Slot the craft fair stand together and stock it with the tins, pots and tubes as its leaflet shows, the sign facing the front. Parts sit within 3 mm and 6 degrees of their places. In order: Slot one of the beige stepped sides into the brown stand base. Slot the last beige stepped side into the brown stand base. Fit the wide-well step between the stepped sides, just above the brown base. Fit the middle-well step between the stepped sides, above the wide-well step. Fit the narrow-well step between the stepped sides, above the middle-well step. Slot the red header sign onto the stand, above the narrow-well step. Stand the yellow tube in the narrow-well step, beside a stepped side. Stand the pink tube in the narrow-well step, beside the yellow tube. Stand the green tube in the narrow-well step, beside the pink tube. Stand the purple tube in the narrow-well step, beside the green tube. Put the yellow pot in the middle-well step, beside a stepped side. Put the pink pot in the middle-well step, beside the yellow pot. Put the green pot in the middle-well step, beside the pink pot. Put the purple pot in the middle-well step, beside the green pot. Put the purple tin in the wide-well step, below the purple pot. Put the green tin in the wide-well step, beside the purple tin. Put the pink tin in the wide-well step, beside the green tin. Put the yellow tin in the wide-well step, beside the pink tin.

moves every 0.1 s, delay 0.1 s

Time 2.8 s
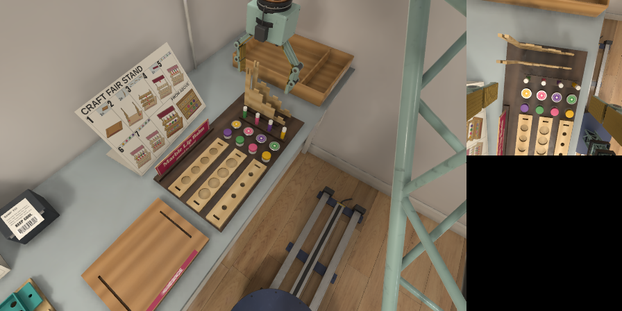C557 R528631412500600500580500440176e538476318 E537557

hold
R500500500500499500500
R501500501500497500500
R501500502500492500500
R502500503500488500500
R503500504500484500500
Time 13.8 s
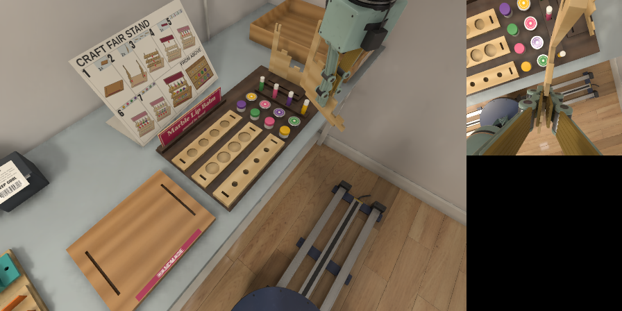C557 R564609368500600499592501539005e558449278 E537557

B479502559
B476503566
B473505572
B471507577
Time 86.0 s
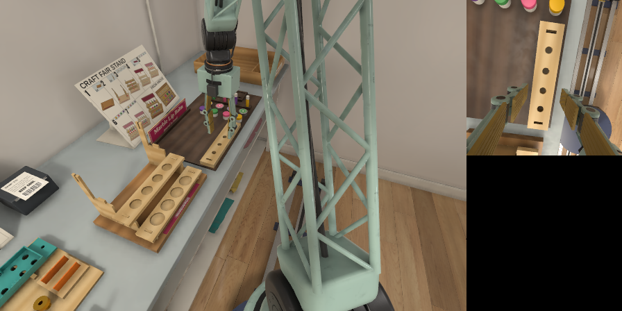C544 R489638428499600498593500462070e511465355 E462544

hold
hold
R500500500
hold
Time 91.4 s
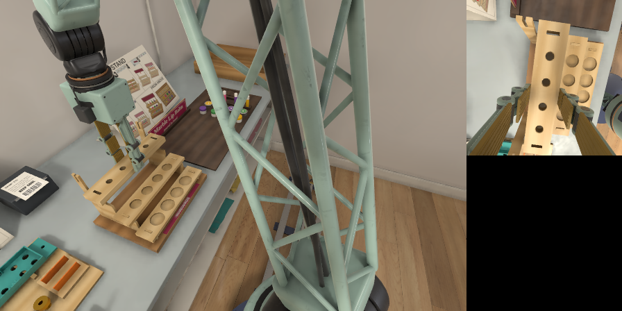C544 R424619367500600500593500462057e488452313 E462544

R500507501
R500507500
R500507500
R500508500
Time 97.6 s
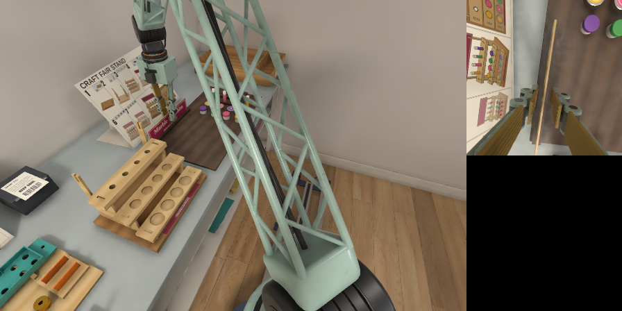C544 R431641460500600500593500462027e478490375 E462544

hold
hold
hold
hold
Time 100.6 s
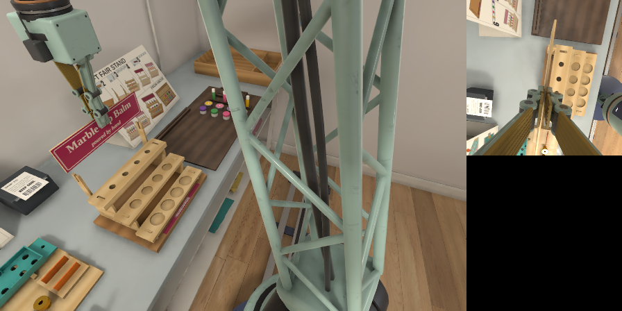C544 R414587373500600502593501462002e495448305 E462544

hold
hold
hold
R500504500
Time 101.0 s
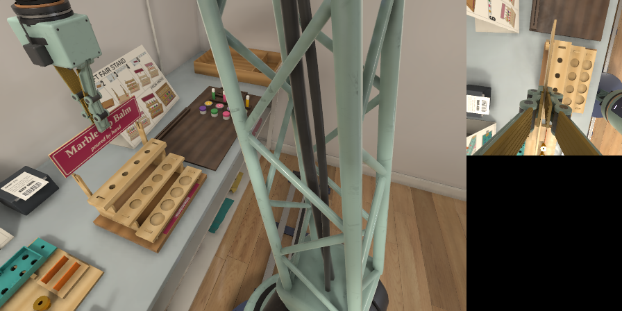C544 R414588371500600500593500462002e494448305 E462544

R500507499
R501508499
R501505499
hold
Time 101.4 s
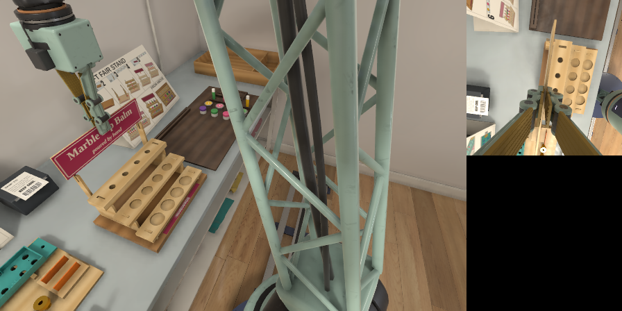C544 R414591371500600500593500462002e494448306 E462544

R499501500
hold
R498500501
R498501501
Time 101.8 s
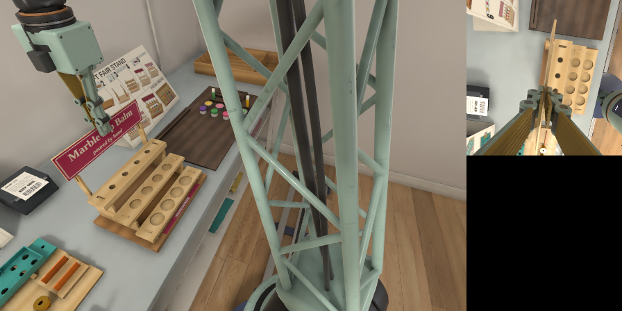C544 R414591371500600500593500462002e493448306 E462544

R498501501
R498500501
R498499501
R499500501
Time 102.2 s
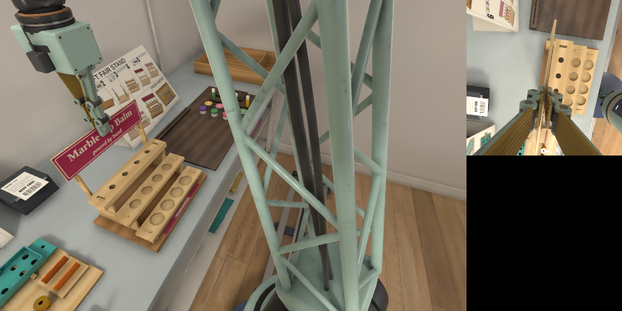C544 R414591372501600500593499462002e492449306 E462544

R501500500
R502501499
R502501499
R501502499
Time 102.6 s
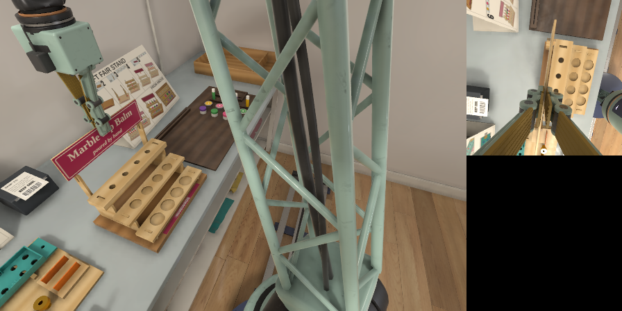C544 R414592372500600500593500462002e493449306 E462544

R500503500
hold
hold
hold
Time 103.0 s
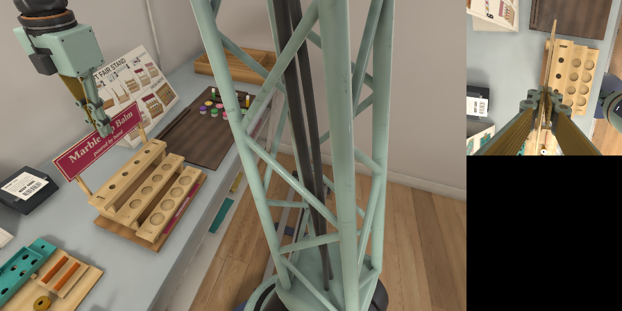C544 R414593371500600500593500462002e493449306 E462544

hold
hold
R500504500
R500508500
R500511500
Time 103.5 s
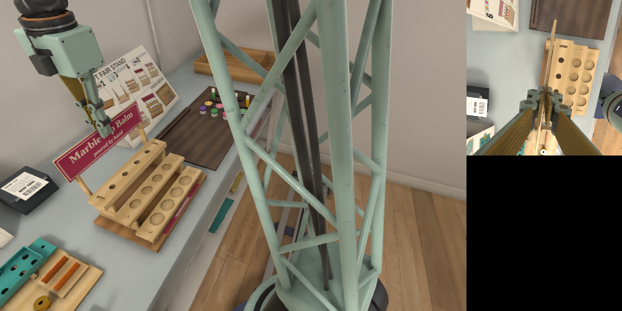C544 R414594372500600500593500462002e492449307 E462544

R500510500
R500506500
hold
hold
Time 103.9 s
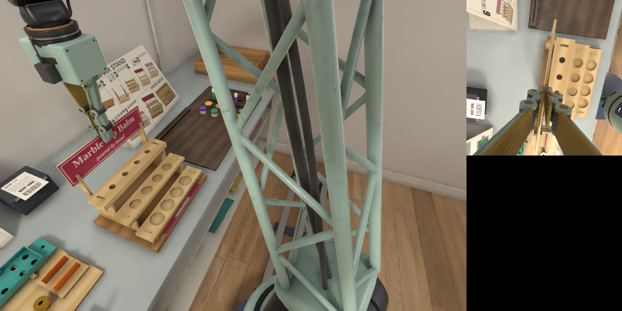C544 R414597371500600500593500462002e491449308 E462544

hold
R500500500500500500516
hold
hold
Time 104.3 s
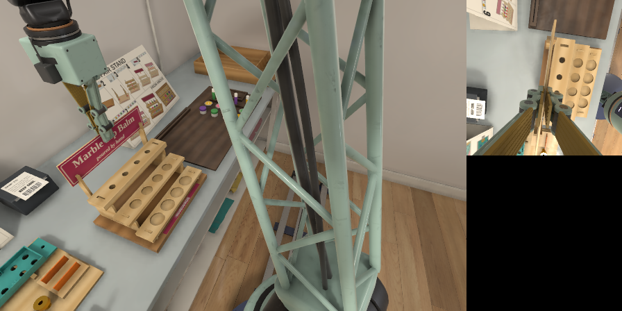C544 R414597371500600500593500462008e491449308 E462544

hold
R500499500
R500494500
R500486501
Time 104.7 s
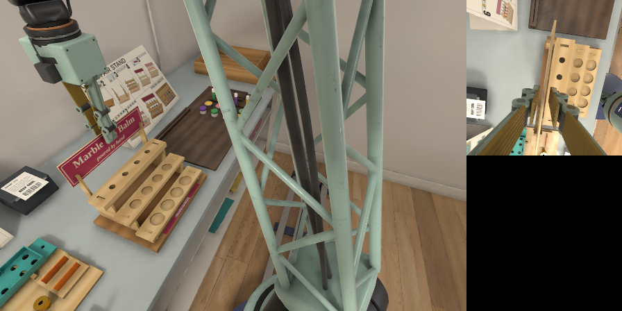C544 R414597371500600500593500462022e491449308 E462544

R504476506500498500500
R511471513500495500500
R522478526500491500500
R532489539500487499500
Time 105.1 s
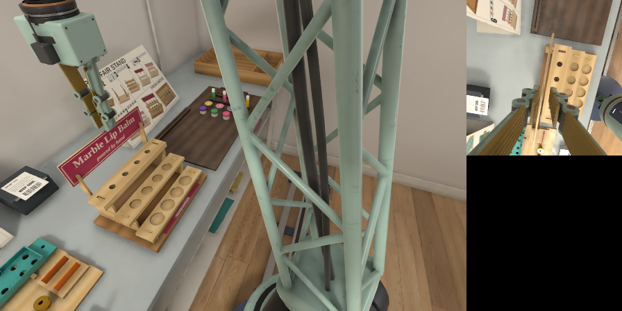C544 R417587375499600500594501467022e495448306 E462544

R537500546499485499500
R538503546500484499500
R538507546501484499500
R538509545502484499500
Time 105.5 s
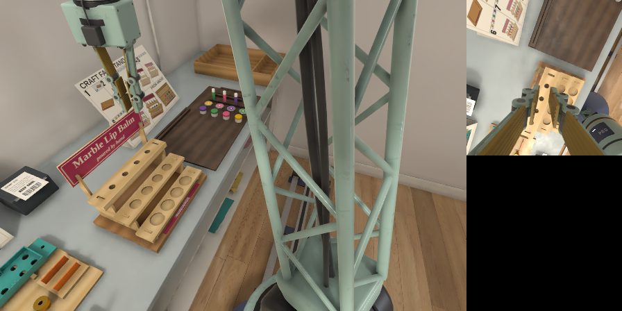C544 R431586393499600499599501488022e500448312 E462544

R537510546502485499500
R537510545502485498503
R537512546502485498500
R538513545502484498505
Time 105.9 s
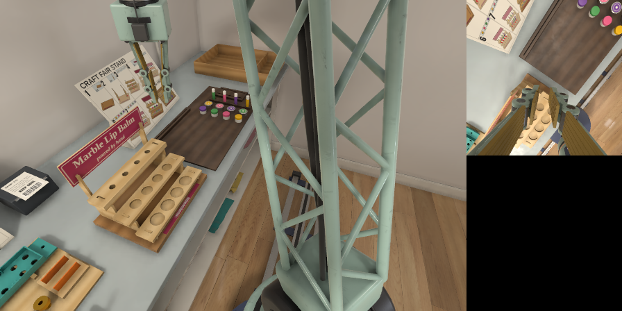C544 R447590412499600499599501511022e503451322 E462544

R538513545502484499500
R537514545502485499500
R537515545502485499500
R537515545502485498504
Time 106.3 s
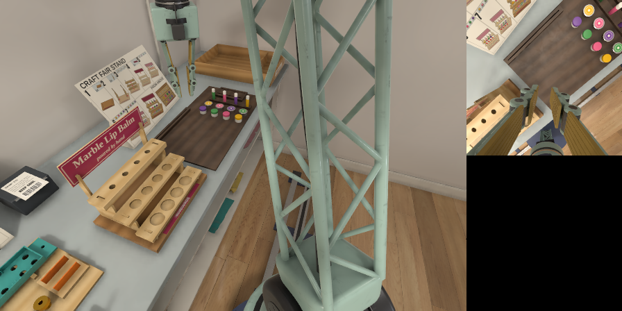C544 R462595430498600498595502532027e505455335 E462544

R537516544502485498500
R536516544502485499500
R537517545502484499500
R537518545502484499500
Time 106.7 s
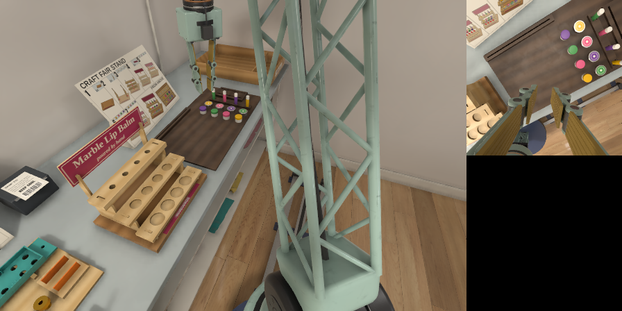C544 R477601448499600498585502553031e509461348 E462544

R536519544503485499500
R536519544503485499500
R536520544502485499500
R536521544502485499500
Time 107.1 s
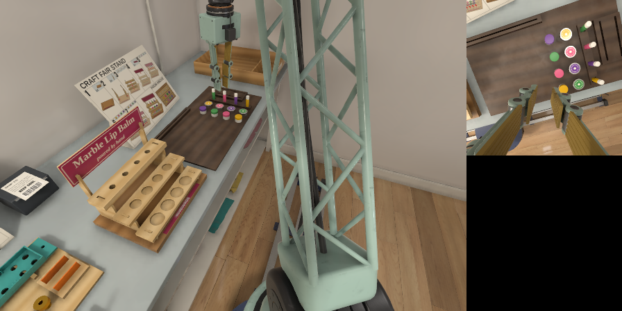C544 R491608466499600498571502570031e514469363 E462544

R536522543502485499500
R535523542503486499500
R534526543503486499500
R533527541503486499500
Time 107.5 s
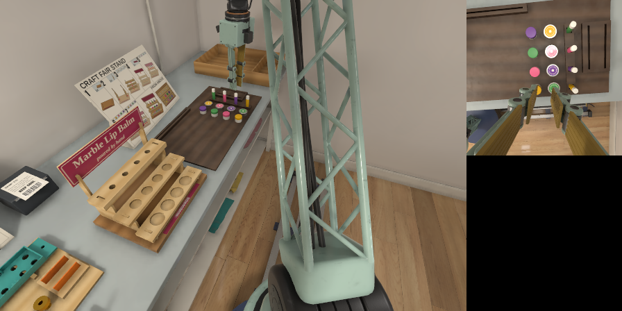C544 R506617484499600498555502583031e520480378 E462544

R531529538502487499500
R526529531502489499500
R517526521502493499500
R508519511503497499500
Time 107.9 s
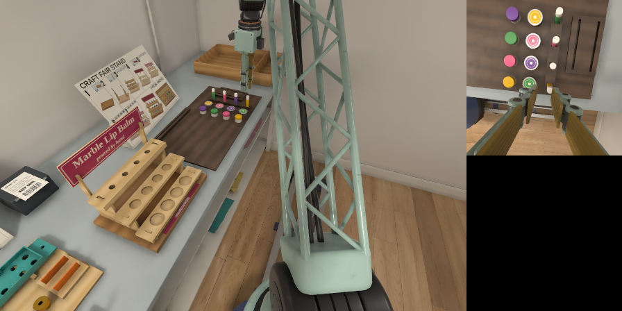C544 R517628498499600498539502592031e525493391 E462544

R503510504
hold
hold
hold
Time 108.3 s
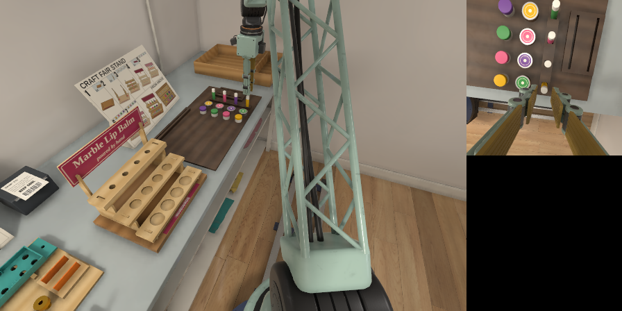C544 R518632500500600500538500592031e526495394 E462544

hold
R500505500
R500512500
R500520500
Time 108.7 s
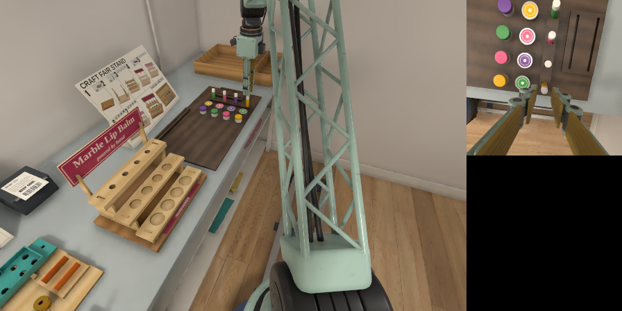C544 R518633500500600500538500592031e526495394 E462544

R500523500
R500520500
R500514500
R500506500
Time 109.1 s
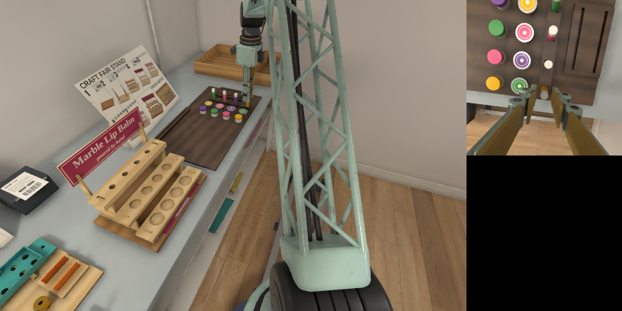C544 R518641500500600500538500592031e526499397 E462544

hold
hold
R500499500500500500469
hold
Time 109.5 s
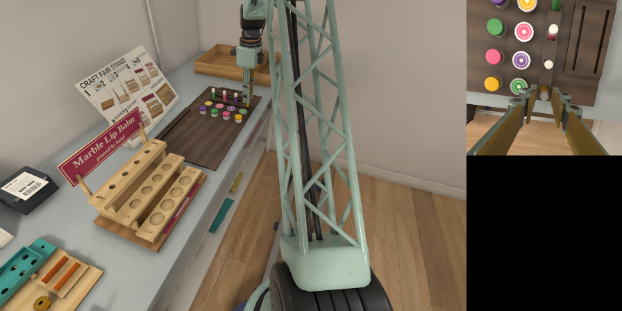C544 R518642500500600500538500592031e526499397 E462544

R500500500
hold
hold
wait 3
R500494500
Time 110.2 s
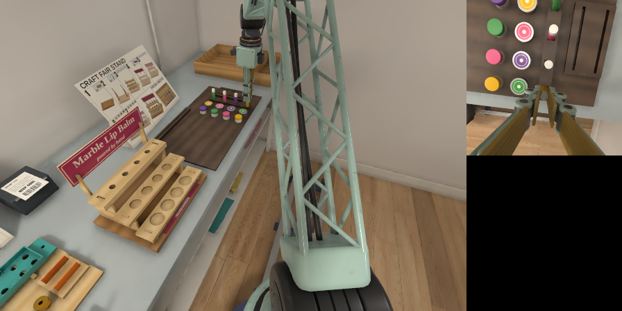C544 R518642500500600500538500592014e526499397 E462544

R499487499
R496479494
R490476486
R482476473
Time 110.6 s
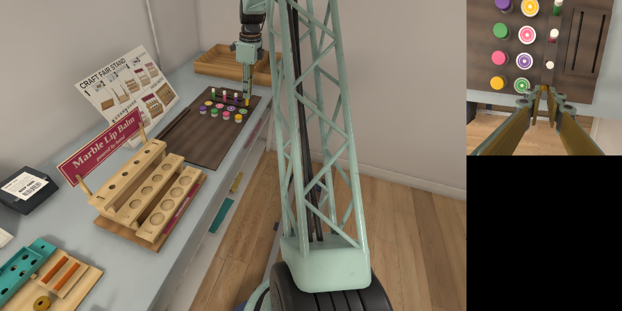C544 R517636498500600500538500592014e526496395 E462544

R474477462
R470480455
R468482454
R468484454
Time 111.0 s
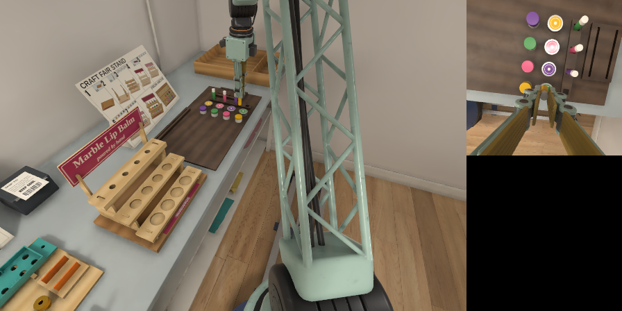C544 R507627482500600502538498592014e521484382 E462544

R468485453
R468486453
R468487453
R468488453
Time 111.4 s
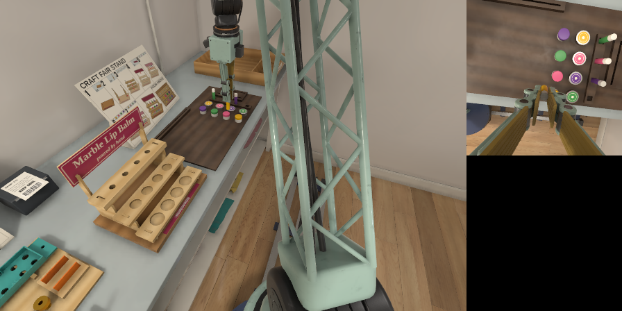C544 R494621463501600502538498592014e515472367 E462544

R468488453
R467489453
R468489453
R468490453
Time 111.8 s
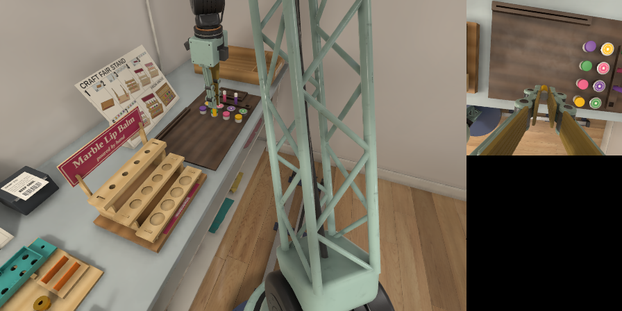C544 R480617443501600502538498592014e510463353 E462544

R467490453
R467490453
R467490452
R467491452
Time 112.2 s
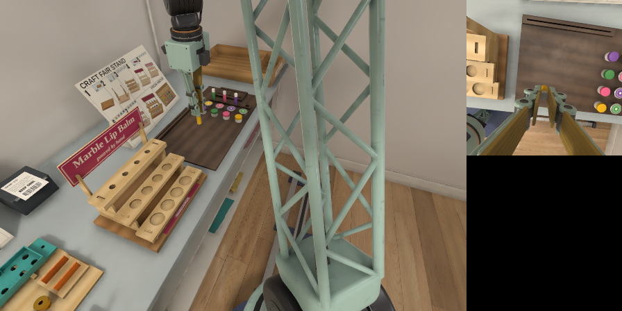C544 R467612424501600502538498592014e506457339 E462544

R467492453
R467492453
R466492452
R466493452
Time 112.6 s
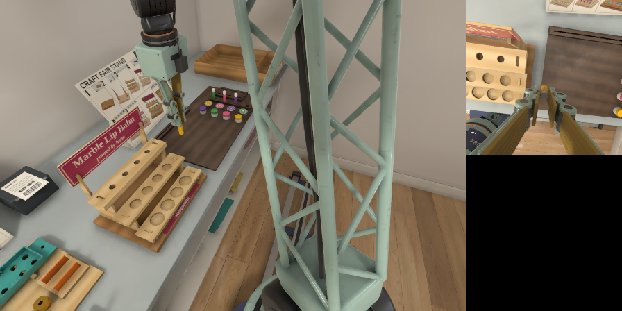C544 R454609404501600502538498592014e503452325 E462544

R466494452
R467494453
R467494452
R466495452
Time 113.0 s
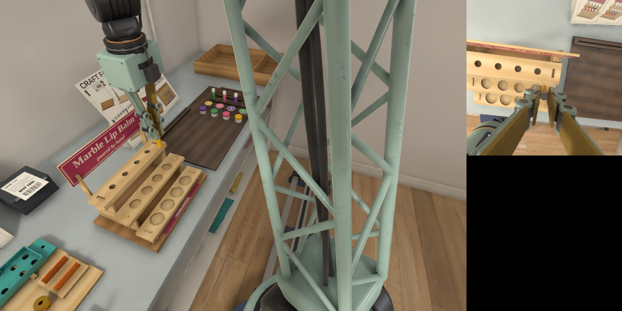C544 R441606384501600502538497592014e500449314 E462544

R465496452
R466498452
R467499453
R468502455
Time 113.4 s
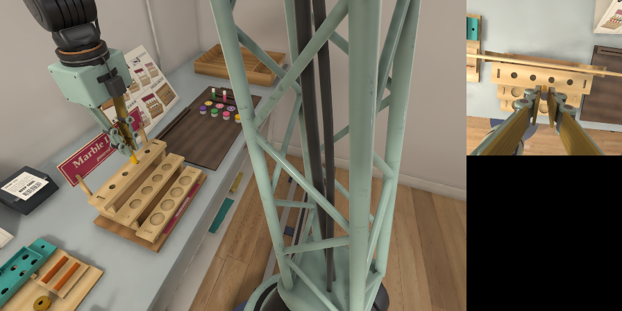C544 R427605364501600502538497592014e497447304 E462544

R471505461
R480508473
R489510485
R495507494
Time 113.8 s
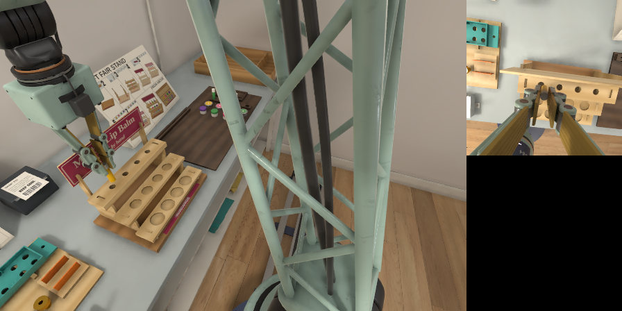C544 R417607350501600502538498592014e493447299 E462544

hold
hold
hold
R500504500
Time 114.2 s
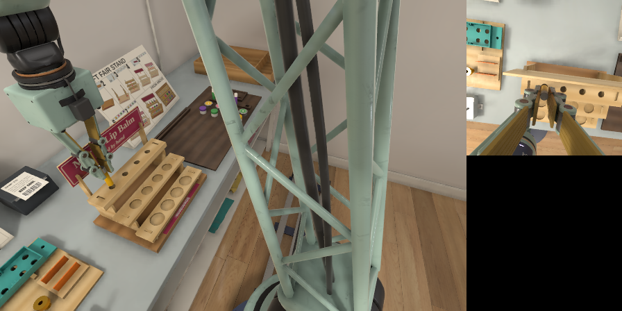C544 R417608349500600500538500592014e492447300 E462544

R500507500
R500508501
R500506501
R500507500
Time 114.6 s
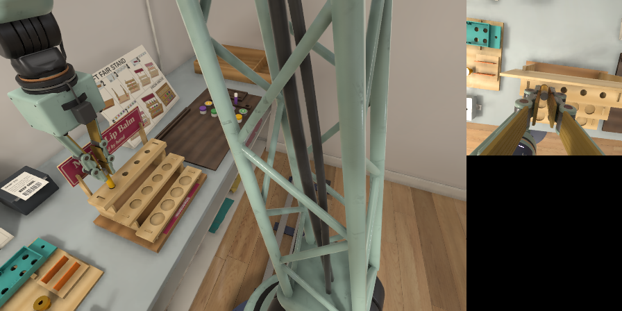C544 R417611350500600500538500592014e491448301 E462544

R500508500
R500509500
R500508500
hold
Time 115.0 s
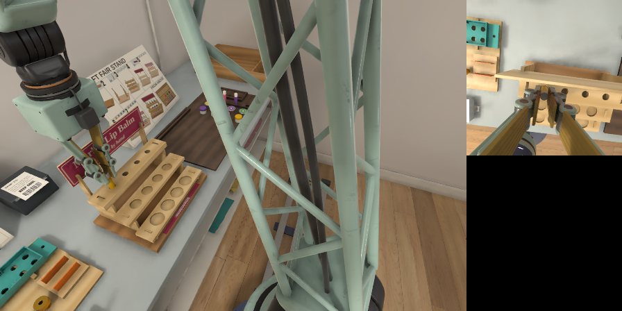C544 R417614350500600500538500592014e489449302 E462544

R500502500
hold
hold
R500502500500499500511
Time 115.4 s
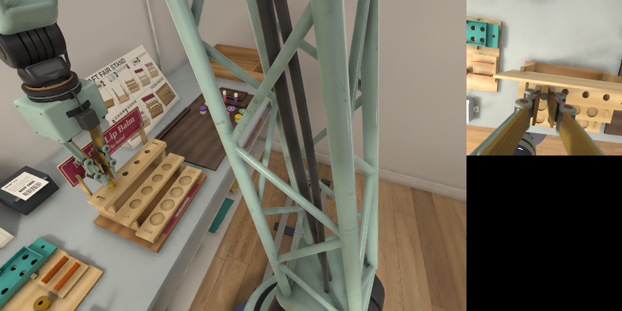C544 R417614350500600500538500592014e488449302 E462544

hold
hold
hold
hold
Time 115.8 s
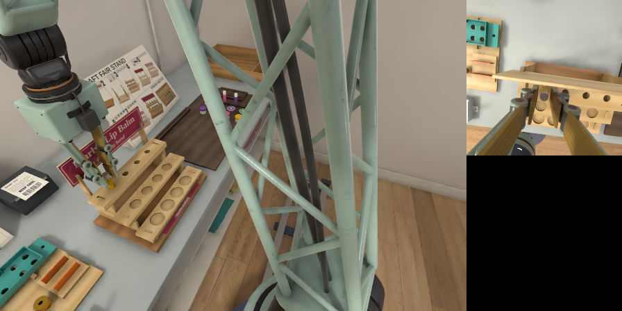C544 R417615350500600500538500593026e488449302 E462544

hold
R500496500
R500490500
R502483504
R505477513
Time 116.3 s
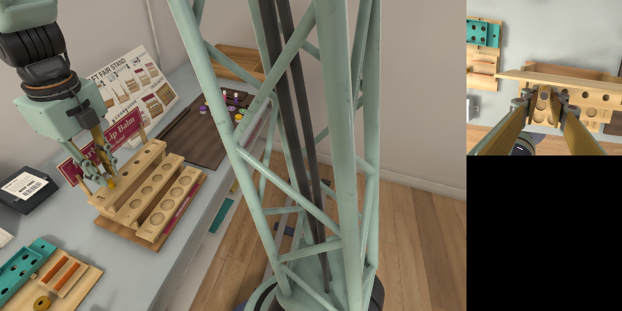C544 R417613349500600500538500593026e489449302 E462544

R511477526
R518485539
R522494549
R524499553
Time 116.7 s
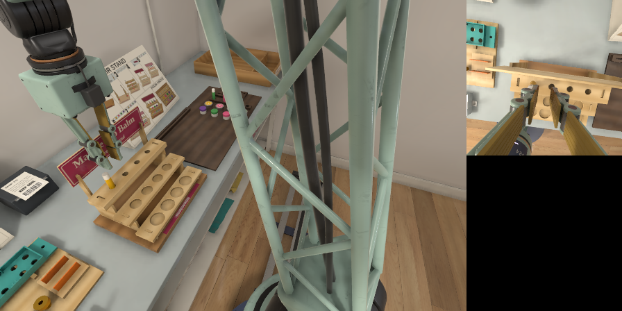C544 R421605359499600500538500593026e495447303 E462544

R524501553
R524503552
R524504552
R524504552
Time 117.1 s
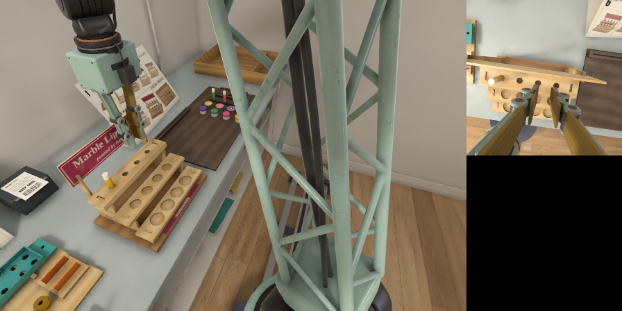C544 R430604380499600498537502593026e496449313 E462544

R524505553502501499503
R524506553502501499503
R524507553
R523507552
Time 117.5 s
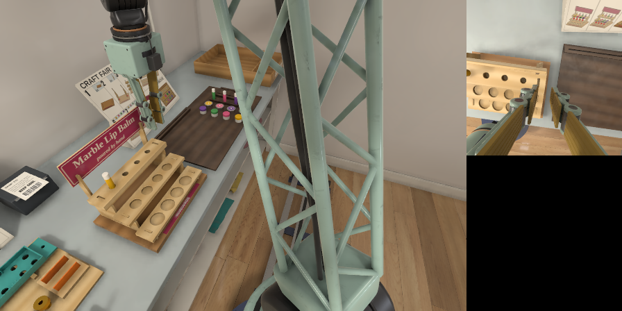C544 R440606402499600498538503592029e497453325 E462544

R524507551
R524507552
R524508552
R524509553503500499503
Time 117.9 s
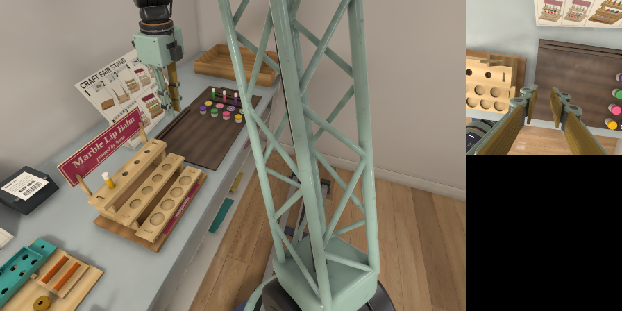C544 R450608423499600498538503592029e498458339 E462544

R524509552
R523509552
R523510552
R524510552
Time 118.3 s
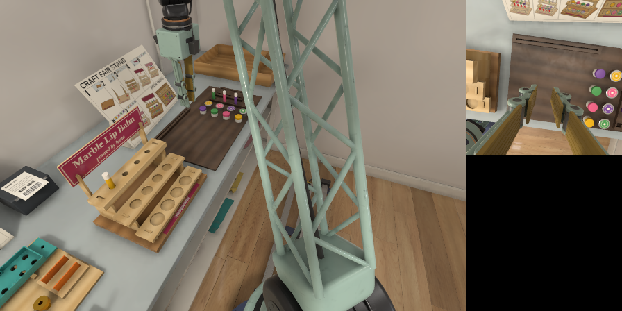C544 R459612444499600498538502592032e500466353 E462544

R524511552502500499500
R524511552
R523513553
R524513552
